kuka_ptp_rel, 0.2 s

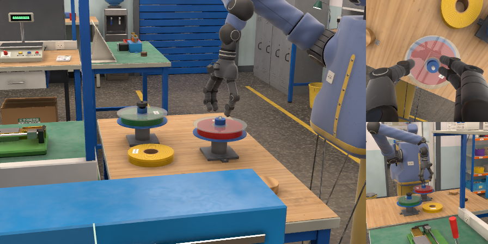R joints 128 26 -111 126 -66 19 -102, 602 -27 191, 12 4 -99, 38 -93 0, 58, tips 0 -41 177, 15 39 178, -15 40 178. Torso joints 605. Camera 1162 1610 676, -24 -92 -30, -97 25 1

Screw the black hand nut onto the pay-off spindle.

PTP_REL {A1 -1.64, A2 -4.39, A3 0.43, A4 -5.60, A5 0.10, A6 1.51, A7 -5.09}
GRIP(61.2)
SET_thumb({thumb_x 0.0, thumb_y -1.9, thumb_z 0.0})
SET_index({index_x 0.0, index_y 1.9, index_z 0.1})
SET_middle({middle_x 0.0, middle_y 1.4, middle_z 0.0})
